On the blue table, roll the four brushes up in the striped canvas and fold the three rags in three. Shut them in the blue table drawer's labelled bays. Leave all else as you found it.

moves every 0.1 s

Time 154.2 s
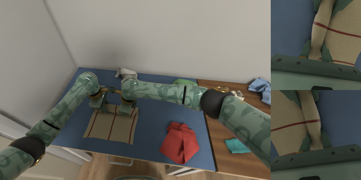C552 R487651330479598506518497598030e562579299 L465651334521598500483503402031e420604271 E500552

R501496502511499498500 L500495501510499499500
R502496502512500497504 L500495501511499498500
R501497502511500498504 L500496502511500498504
R501495502511500498500 L499495502511500498500
R501495501512500498504 L499495502511500498504
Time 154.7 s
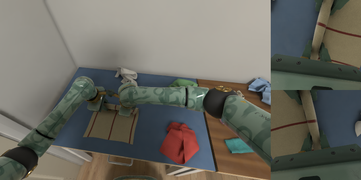C552 R488649331483595526517477596022e564579299 L465648335524595518484523404022e415606263 E500552

R500496501512500498504 L500496502511500498504
R500495501511500498504 L501495501511500498504
R500495501511500498504 L501495501512500498504e497506482
R500495501511500498500 L501495501512500498500
R500496501511500498500e498501500 L501496501511500498500
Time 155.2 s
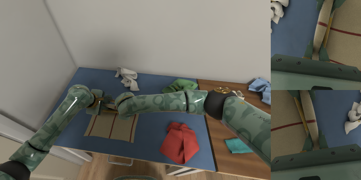C552 R488647332487588545515457589017e564580298 L465645336528588538484543411017e413609254 E500552

R500496501511500498500e497501499 L500496501511499498500
R500496501512500498500e497503497 L500496501512499498500
R500496501512500499500 L501496501512500498500
R500496501511500499500 L501496501511500498500
R500496501511501498500 L501496501511500498500
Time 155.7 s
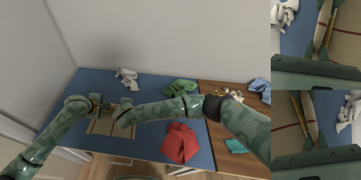C552 R488645333489577563513439578017e563582297 L466644337531578555486561422017e410610246 E500552

R500497501511501498500 L500497501511500498500
R500497500512500498500 L500497501511500498500
R500496500512500498500 L500497501512499498500
R500497501511500498500 L501497500512499498500
R500497501511500498500 L501497500511500498500
